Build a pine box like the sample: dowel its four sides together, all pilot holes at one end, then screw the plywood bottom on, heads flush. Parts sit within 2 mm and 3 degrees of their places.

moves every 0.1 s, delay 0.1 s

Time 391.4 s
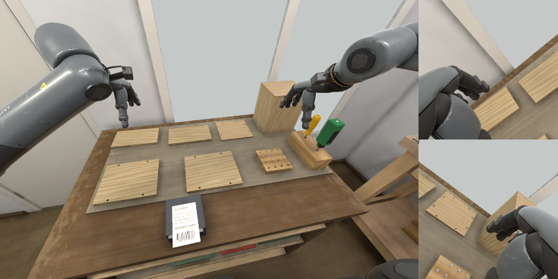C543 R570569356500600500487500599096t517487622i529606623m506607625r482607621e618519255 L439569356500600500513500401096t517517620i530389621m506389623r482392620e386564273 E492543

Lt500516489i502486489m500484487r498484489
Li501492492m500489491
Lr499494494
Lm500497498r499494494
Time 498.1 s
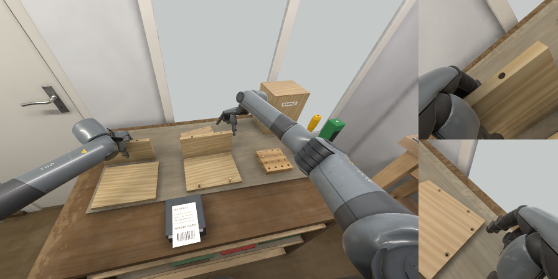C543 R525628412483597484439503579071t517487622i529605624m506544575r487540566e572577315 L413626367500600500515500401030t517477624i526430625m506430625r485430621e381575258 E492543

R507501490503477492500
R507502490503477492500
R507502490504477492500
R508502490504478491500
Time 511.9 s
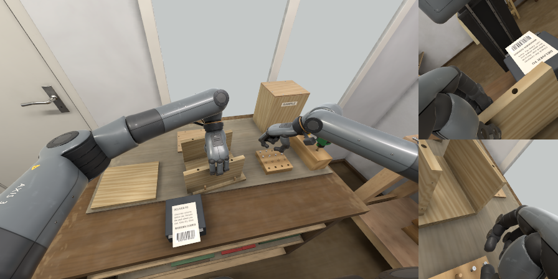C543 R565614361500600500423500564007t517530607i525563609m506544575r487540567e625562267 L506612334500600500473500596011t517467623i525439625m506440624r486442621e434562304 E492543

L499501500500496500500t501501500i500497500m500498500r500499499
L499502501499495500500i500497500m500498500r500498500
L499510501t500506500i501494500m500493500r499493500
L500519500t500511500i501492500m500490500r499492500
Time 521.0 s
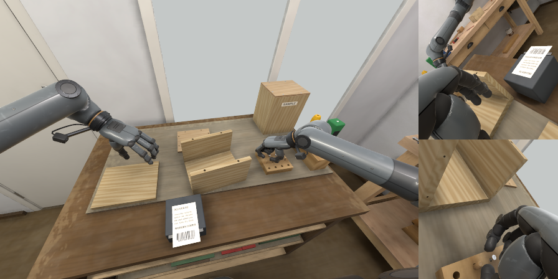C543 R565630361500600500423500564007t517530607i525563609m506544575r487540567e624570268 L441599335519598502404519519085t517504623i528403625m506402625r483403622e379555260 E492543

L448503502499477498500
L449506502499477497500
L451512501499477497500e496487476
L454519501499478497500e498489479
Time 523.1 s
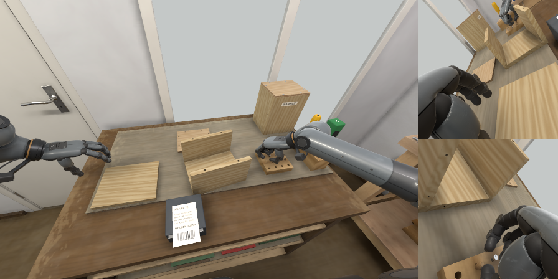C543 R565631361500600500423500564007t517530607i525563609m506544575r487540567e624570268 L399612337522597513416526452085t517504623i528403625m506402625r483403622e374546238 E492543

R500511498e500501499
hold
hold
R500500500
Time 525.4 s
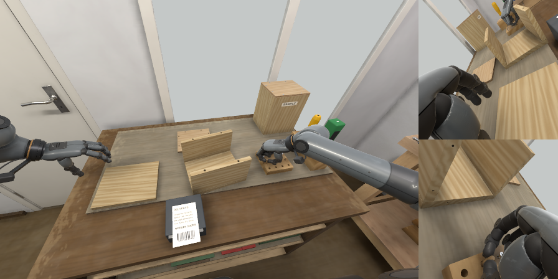C543 R565633360500600500423500564000t517537607i525555609m506544568r487540560e624570267 L399613337522597513416526452085t517504623i528403625m506402625r483403622e374546238 E492543

R497465500
R493456501m500500497r500501498
R489450501
R488448501500499500500
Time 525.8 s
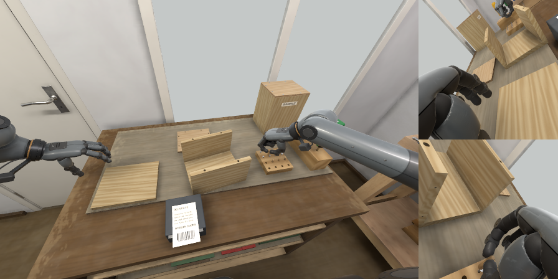C543 R563616360500600501423500564000t517537607i525555609m506544565r487541558e625564267 L399613337522597513416526452085t517504623i528403625m506402625r483403622e374546238 E492543

R485449501m500501499r500501499
R483452502500499500500
R479458502500498500500
R473468503499498500500
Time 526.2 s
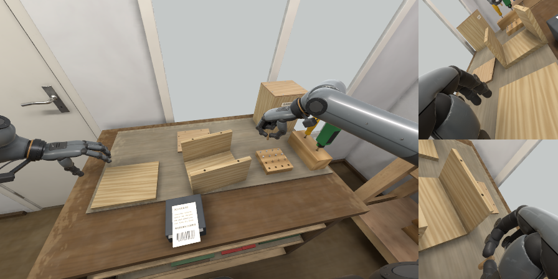C543 R556595361500600501422499563000t517537607i525555609m506545563r487542557e624558271 L399613337522597513416526452085t517504623i528403625m506402625r483403622e374546238 E492543

R464480504499498500500
R455490505500497500500
R449496506500497501500
R448499506500497501500
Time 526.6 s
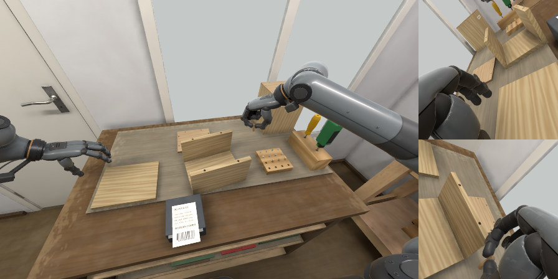C543 R539587363500600500420500560000t517537607i525555609m506545563r487542557e619561283 L399612337522597513416526452085t517504623i528403625m506402625r483403622e374546238 E492543

R448500506501497500500
R447500505501497500500t502507497i499493496r500501500
R447499505500497500500t503508496i500492494
R447500505500497500500t503510495i499490493
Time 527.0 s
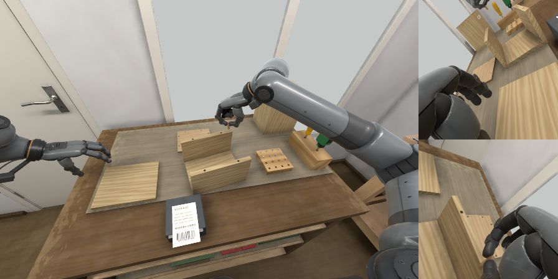C543 R517587365500600500417500556000t517537607i525555609m506545563r486543557e606567298 L399612337522597513416526452085t517504623i528403625m506402625r483403622e374546238 E492543

R448503505501497501500t503511494i499489492
R449507505501497501500t503513494i499488492
R454513505501497501500t504514493i499487491
R463520504500497500500
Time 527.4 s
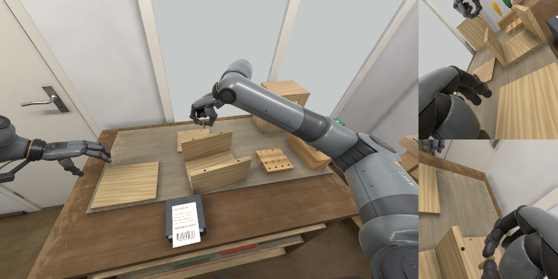C543 R494589367500600500415500552000t516537607i525555609m506545563r486543557e590569310 L399613337522597513416526452085t517504623i528403625m506402625r483403622e374546238 E492543

R476523503500498500500t504515492i499485490e483506506
R488521502
R497515500
R501508499
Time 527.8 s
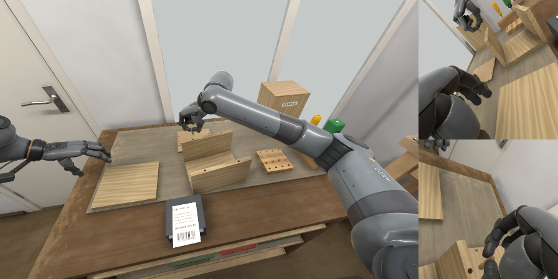C543 R485598369501600500414501550000t515537607i525554609m506545563r486543557e581572313 L399613337522597513416526452085t517504623i528403625m506402625r483403622e374546238 E492543

hold
hold
hold
R499504499
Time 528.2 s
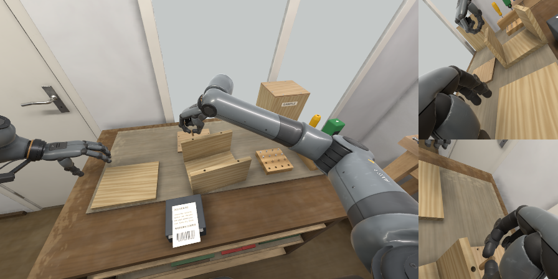C543 R485599368500600500414500550000t515537607i525554609m506545563r486543557e582573313 L399613337522597513416526452085t517504623i528403625m506402625r483403622e374547238 E492543

R498508498
R499509498
R500507499
R500506499
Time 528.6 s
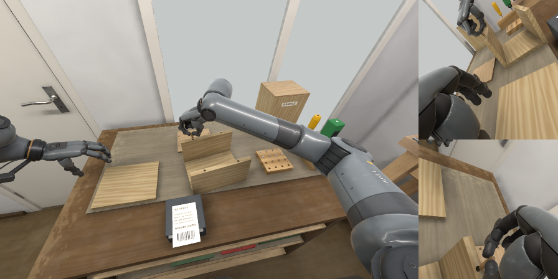C543 R485602368500600500414500550000t515537607i525554609m506545563r486543557e582574313 L399613337522597513416526452085t517504623i528403625m506402625r483403622e374547238 E492543

R500506500t507515493
R500508500
R500509500
R500510500
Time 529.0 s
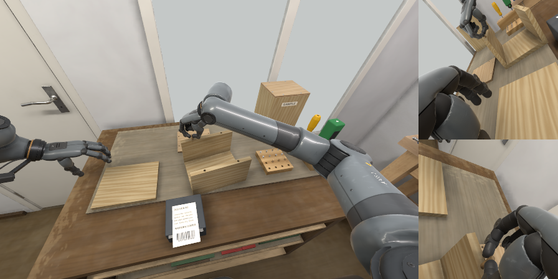C543 R485605368501600501414500550000t515537608i525554609m506545563r486543557e582576312 L399613337522597513416526452085t517504623i528403625m506402625r483403622e374547238 E492543

R499510499
R499507499
hold
R499500500
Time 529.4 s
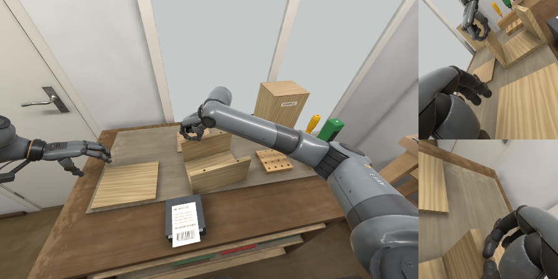C543 R485608368500600501414500550000t516537608i525554609m506545563r486543557e582577312 L399613337522597513416526452085t517504623i528403625m506402625r483403622e374547238 E492543

R499497500
hold
R499497501t502512494i499489493
R500499500
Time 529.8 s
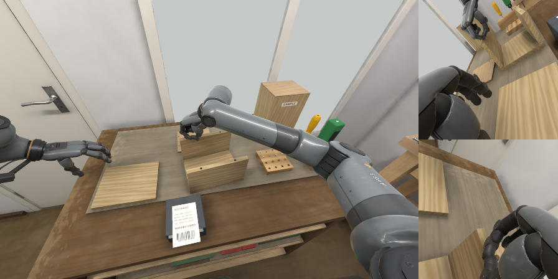C543 R485607368500600501414500550000t518541606i524550607m506545563r486543557e582577312 L399613337522597513416526452085t517504623i528403625m506402625r483403622e374547238 E492543

Ri499488492
Rt503512493i499488492
Rt503512493i499488492
hold
Rt503509495i499492494m500500501r500499501
R500499500t502498499i500503499m500499505r500499505
R500493500t501488502i501513501m500500508r500499506
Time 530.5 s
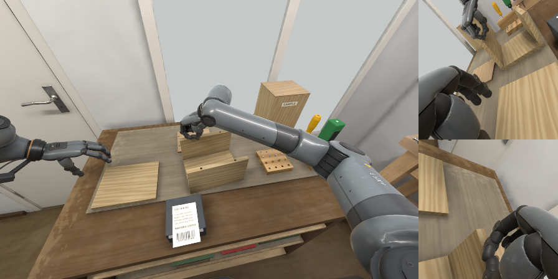C543 R485607368500600500414500550000t515542606i524549607m506545564r486542557e582577312 L399613337522597513416526452085t517504623i528403625m506402625r483403622e374547238 E492543

R500487500t501486503i502515502m500501507r500499505
R504485500t500489502m500500506r500499505
R509487499500501500500m500499504r500499504
R522494498500502500500i500501500m500499503
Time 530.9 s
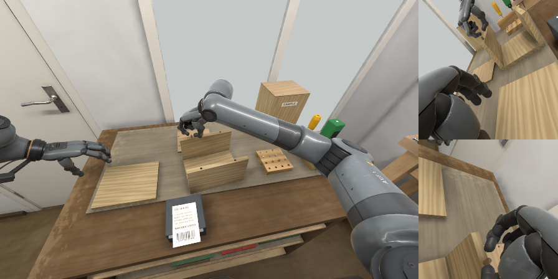C543 R486602368500600501414500550009t516529608i525564609m506545573r487541564e582575312 L399613337522597513416526452085t517504623i528403625m506402625r483403622e374547238 E492543

R536504497500503500500
R547511497500504500500t501500500
R551514497500504500500t501501500i500499500
R552515497500504500500
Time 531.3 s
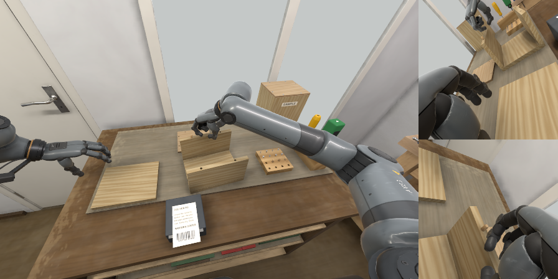C543 R501604367500600501416500555009t517528608i526564609m506544575r487541566e593575306 L399613337523597513416526452085t517504623i528403625m506402625r483403622e374547238 E492543

R552515496499505500500
R552515496499505500500
R552514496500504500500e530489469
R553515496500504499500e529484468
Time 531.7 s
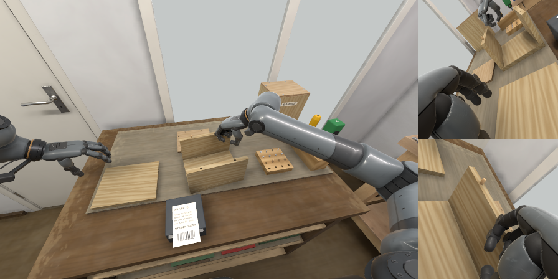C543 R524610365500600501420500560008t517529608i525563609m506544575r487541566e608574293 L399613337523597513416526452085t517504623i528403625m506402625r483403622e374547238 E492543

R552514496499504499500
R552515496499505500500
R551515496500505500500
R552515496500504500500
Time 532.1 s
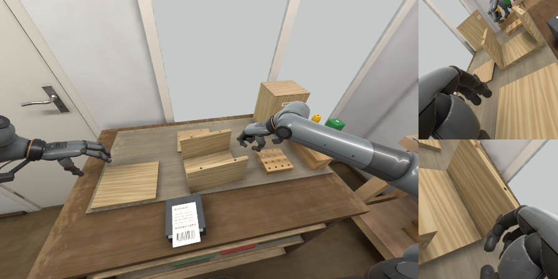C543 R547616363500600500424500565008t517529608i525563609m506544575r487541566e620567279 L399612337523597513416526452085t517504623i528403625m506402625r483403622e374546238 E492543

R552514497500504500500
R547515497500504499500
R539516497499504499500
R526518498
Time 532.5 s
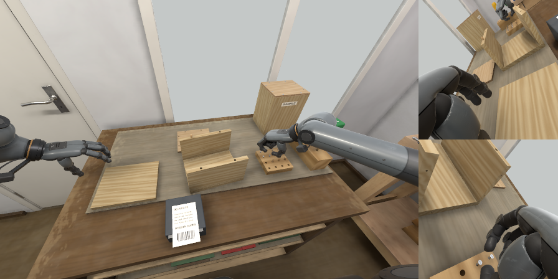C543 R568623362501600501428500570008t517529608i525563609m506544575r487541566e625559269 L399612337522597513416526452085t517504623i528403625m506402625r483403622e374546238 E492543

R512519500500501500500
R503514500
R500506500
hold
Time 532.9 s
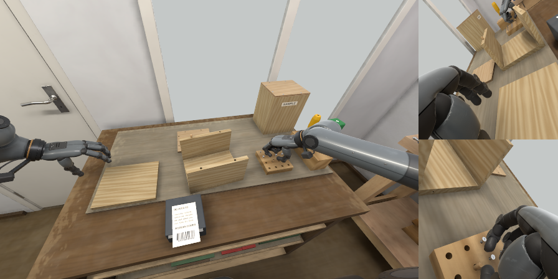C543 R573629362500600500429500571008t517529608i525563609m506544575r487541566e626560266 L399612337522597513416526452085t517504623i528403625m506402625r483403622e374546238 E492543

hold
R500506499
R501512499
R501513500
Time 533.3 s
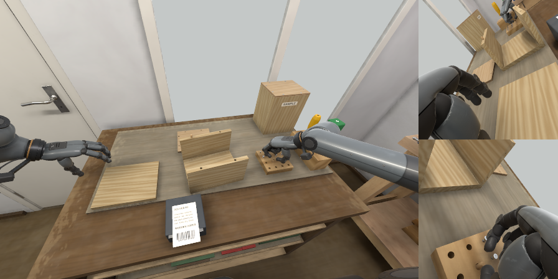C543 R573631362501600500429500571008t517529608i525563609m506544575r487541566e626560267 L399612337522597513416526452085t517504623i528403625m506402625r483403622e374546238 E492543

R500510500
R499505500
hold
R500500500
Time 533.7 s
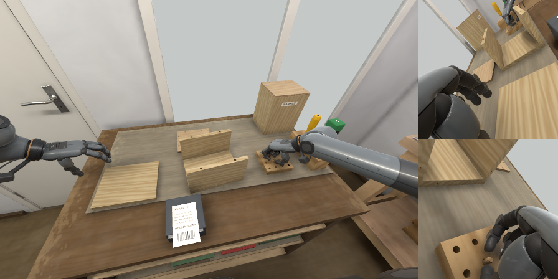C543 R573635362501600500429500571008t517529608i525563609m506544575r487541566e625563267 L399612337522597513416526452085t517504623i528403625m506402625r483403622e374546238 E492543

hold
Rt500502500i500497500
Rt500504500i500495500
hold
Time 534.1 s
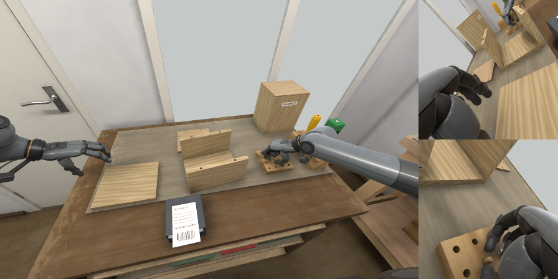C543 R573635362501600500429500571006t517530608i525562609m506544575r487541566e625563267 L399612337522597513416526452085t517504623i528403625m506402625r483403622e374546238 E492543

Rt500503500i500495500
Rt500503500i500495500
Rt500503500i500495500
Rt500503500i500495500
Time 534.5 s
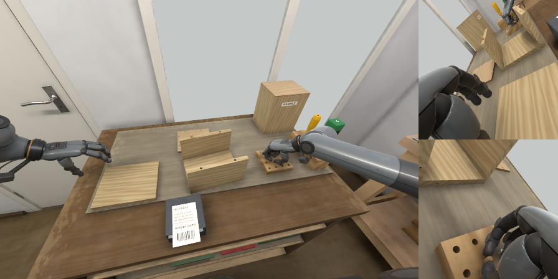C543 R573635362501600500429500571000t517534608i525556609m506544575r487541566e625563267 L399612337522597513416526452085t517504623i528403625m506402625r483403622e374546238 E492543

Rt500501498i500498498
Rt501507496i499493495m500500498r500500498
Rt502513492i499489491m500500497r500500497
Rt503514492i499487491
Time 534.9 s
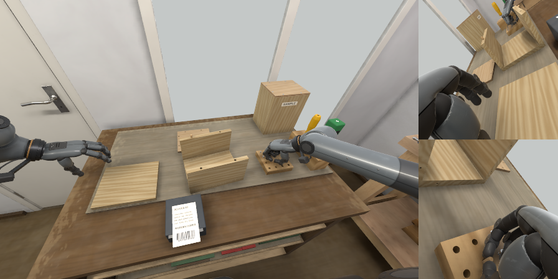C543 R573635362501600500429500571000t517535607i525554609m506544574r487541565e625563267 L399612337522597513416526452085t517504623i528403625m506402625r483403622e374546238 E492543

Rt503514493i499486491m500500497r500500497
Rt502510496i499489494m500500497r500500497
R501494500t502506498i500493496m500500497
R501487500m500500497r500500497
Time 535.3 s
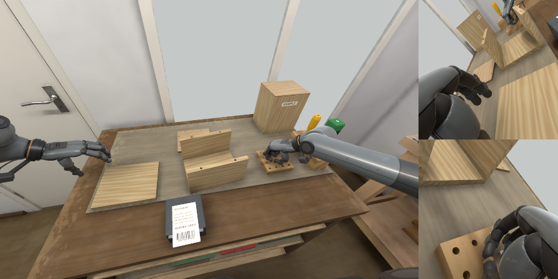C543 R573634362500600500429500571000t516536607i525554609m506544570r487541561e625563267 L399612337522597513416526452085t517504623i528403625m506402625r483403622e374546238 E492543

R500479499m500500497
R499471499m500500497r500501497
R497461499500499500500e501474498 Le500500499
R493453498500498500500m500500497r500501498e500470498
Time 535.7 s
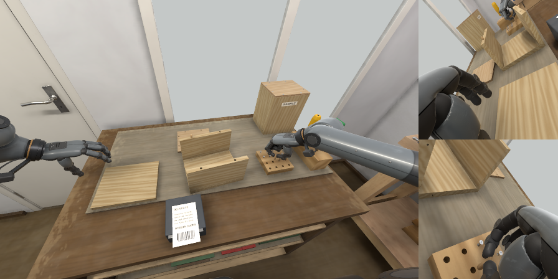C543 R573624361501600500429500571000t517535607i525553609m506544566r487541558e626558266 L399612337522597513416526452085t517504623i528403625m506402625r483403622e374546238 E492543

R491449497500498500500
R489449496499497500500
R489449496499497500500t502508497i499492495m500501499r500501499
R490450496500497500500t502509496i499491494
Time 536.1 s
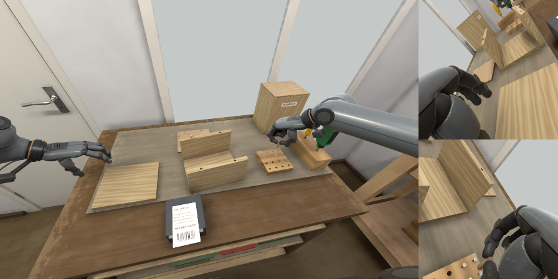C543 R568603360501600500427500568000t517535607i525553609m506544564r487542557e626546265 L399613337523597513416526452085t517504623i528403625m506402625r483403622e374547238 E492543

R488451495500496500500t503511495i499489493
R485454494499495500500t503510496i499490494
R479465492499493501500t503511495i499489493
R473475490500491501500t503510496i499490493
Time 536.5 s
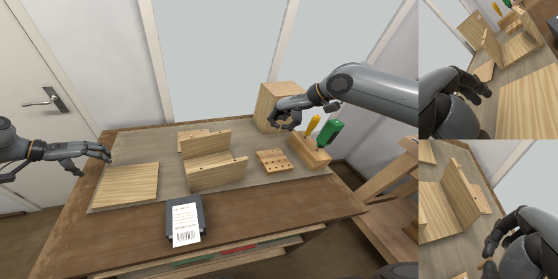C543 R562583358501600500423500563000t517536607i525553609m506545563r486543556e625540265 L399613337522597513416526452085t517504623i528403625m506402625r483403622e374547238 E492543

R464486487500489500500t502508496i499491494
R457494484500486500500t502506497i499493495
R452498483500485500500
R451500482500486500500
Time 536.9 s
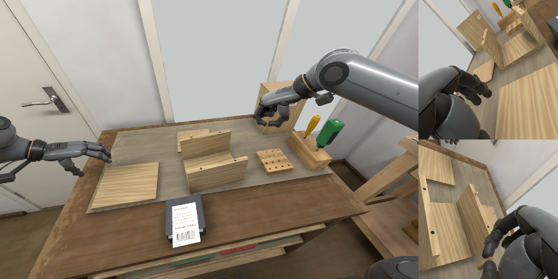C543 R546577351500600501412500548000t516536607i525553609m506545563r486543556e623547272 L399613337522597513416526452085t517504623i528403625m506402625r483403622e374547238 E492543

R450500482500488500500
R451500482500491501500
R451500482500493501500
R451501481500494501500
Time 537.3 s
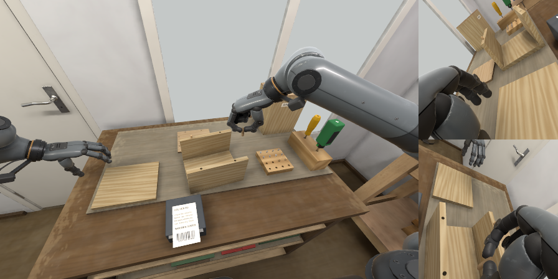C543 R525578344501600501406500534000t517535607i524553609m506545563r486543556e618556285 L399613337522597513416526452085t517504623i528403625m506402625r483403622e374547238 E492543

R452505482500495500500
R456510483500495500500i499492495
R462519485500495501500
R469528488500495501500t503508497i499491494e485514513
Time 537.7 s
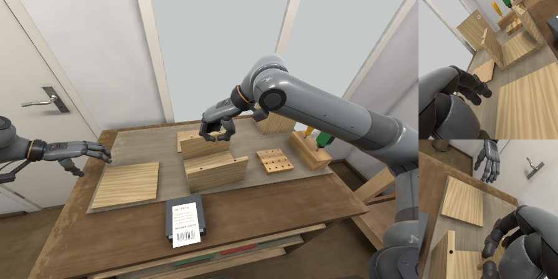C543 R505581336501600500403501526000t517535607i524553609m506545563r486543556e608561298 L399613337522597513416526452085t517504623i528403625m506402625r483403622e374547238 E492543

R476534491500495501500t503510496i499490493
R482535493500495501500t503512495i499488492
R490530496t503510495i499489492
R496523498500498500500t502506497i499493495
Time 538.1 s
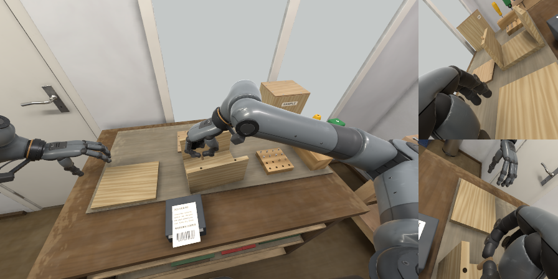C543 R495595332500600500402500519000t517536607i524553609m506545563r486543556e602567302 L399612337522597513416526452085t517504623i528403625m506402625r483403622e374547238 E492543

R499512499
Rt502506498
hold
hold
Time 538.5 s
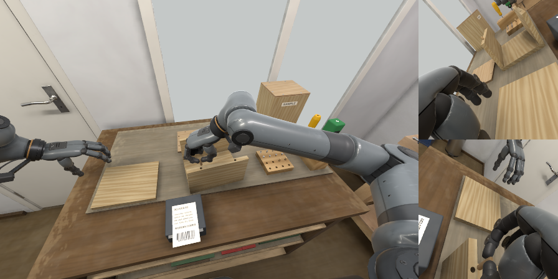C543 R494599332501600500402501517000t517535607i524553609m506545563r486543556e601570302 L399612337522597513416526452085t517504623i528403625m506402625r483403622e374547238 E492543

R500505500
R499509499
R500509499
R500507499
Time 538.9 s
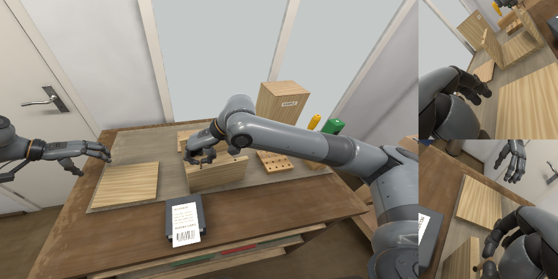C543 R494601332501600500402501518000t517535607i524553609m506545563r486543556e601571302 L399612337522597513416526452085t517504623i528403625m506402625r483403622e374547238 E492543

R500506500
R500507500
R500508500
R500509500
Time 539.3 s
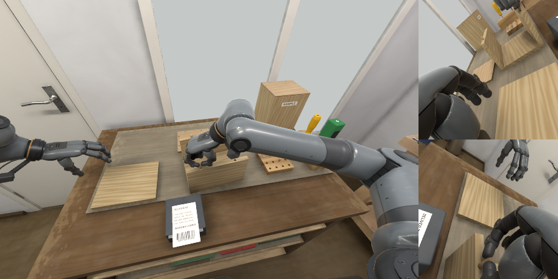C543 R494604332501600500402500518000t517535608i524553609m506545563r486543556e601572301 L399612337522597513416526452085t517504623i528403625m506402625r483403622e374547238 E492543

R500511500t503509496i500492495
R500512500t503510495i499491494
R500510500t503512495i499490494
Rt503514494i499489493
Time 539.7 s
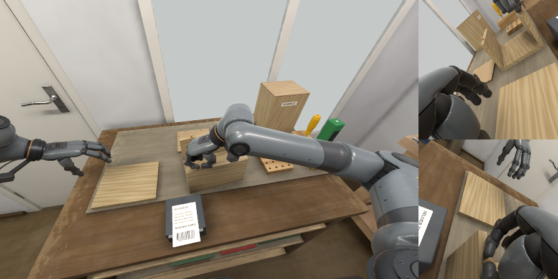C543 R494607332500600501402500518000t517534607i524553608m506545563r486543556e601574301 L399612337522597513416526452085t517504623i528403625m506402625r483403622e374547238 E492543

R501502500t504515494i499488493
R501499500t504516493i499487492
R500499500
hold
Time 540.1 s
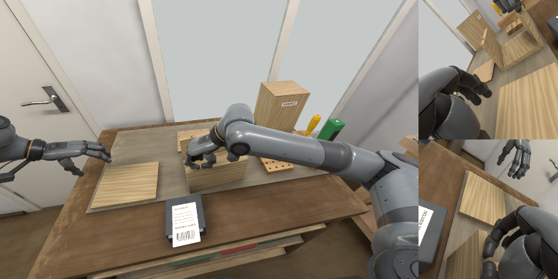C543 R494607332500600500402500518000t517535607i524553609m506545563r486543556e602574300 L399613337522597513416526452085t517504623i528403625m506402625r483403622e374547238 E492543

Rt503514493i499487491
Rt503509496i499491494
Rt502506497i499493495
Rt503507497
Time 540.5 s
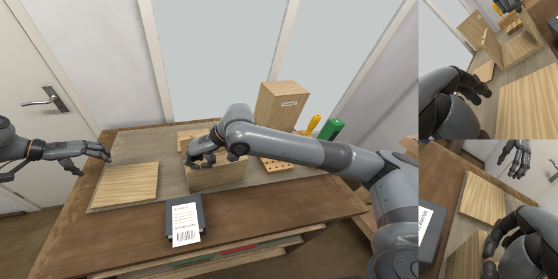C543 R494607332500600500402500518000t517535607i524553609m506545563r486543556e601574300 L399612337522597513416526452085t517504623i528403625m506402625r483403622e374547238 E492543

Rt503509496i500491494
Rt502507497i499493496
Rt501504499i500497498
R500499500t499500500i500499500
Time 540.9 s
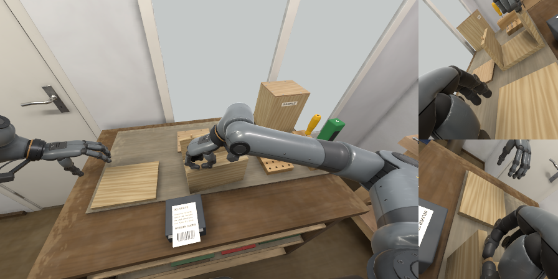C543 R494607332500600500402500518000t517535608i524553609m506545563r486543556e601574300 L399612337522597513416526452085t517504623i528403625m506402625r483403622e374547238 E492543

Rt500499500i500501500
Rt500498500i500502500
Rt500498500i500503500
Rt500497500i500503500
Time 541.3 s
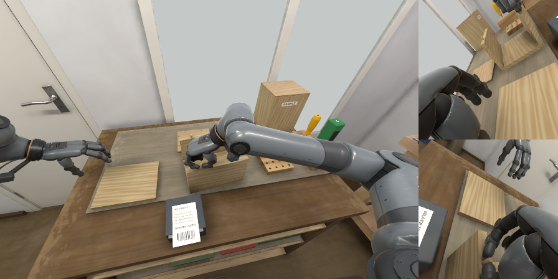C543 R494607332501600500402500517001t517532608i525555609m506545563r486543556e602574301 L399612337522597513416526452085t517504623i528403625m506402625r483403622e374547238 E492543

Rt501494500i501508500m500499504r500499504
Rt501496500m500498507r500499505
Rt500499500m500498507r500500506
Rm500500506r500499506
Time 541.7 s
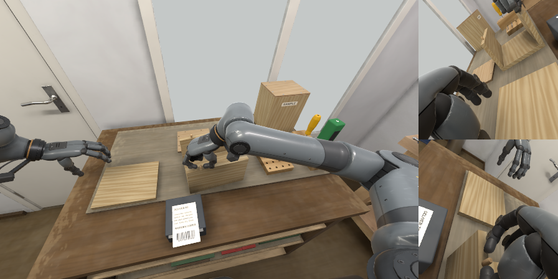C543 R494607332501600500402501518009t517528608i525562609m506543568r487542560e601573301 L399612337522597513416526452085t517504623i528403625m506402625r483403622e374547238 E492543

R500496500m500501505
R500490500r500498504
R502485500500501500500
R506484501500502500500m500500501
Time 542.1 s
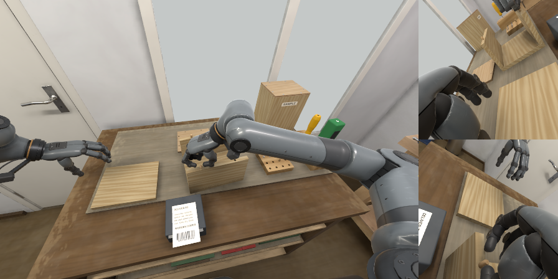C543 R494604332501600500402501518008t517529608i525563609m506544574r487540566e601573301 L399612337522597513416526452085t517504623i528403625m506402625r483403622e374547238 E492543

R515487505500504500500
R527493510500507500500
R538497514500509500500
R545499515500508500500
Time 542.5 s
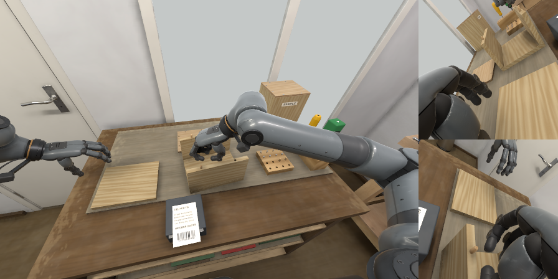C543 R503599335500600500403500526008t517529608i525563609m506544575r487540566e606569298 L399612337523597513416526452085t517504623i528403625m506402625r483403622e374547238 E492543

R547500516500506500500e528480469
R548500517500505500500
R547500518500506500500
R547500517500507499500
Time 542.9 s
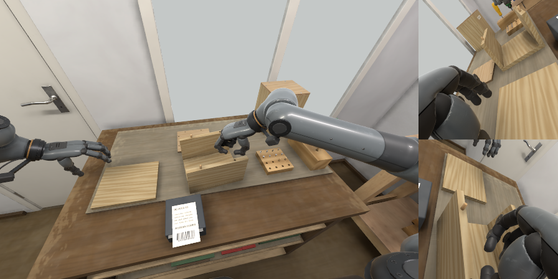C543 R523599342500600500406500535008t517529608i525563609m506544575r487540566e617561285 L399612337523597513416526452085t517504623i528403625m506402625r483403622e374547238 E492543

R548500517500508499500
R547500517500510500500
R547500517500513500500
R547500517500515499500
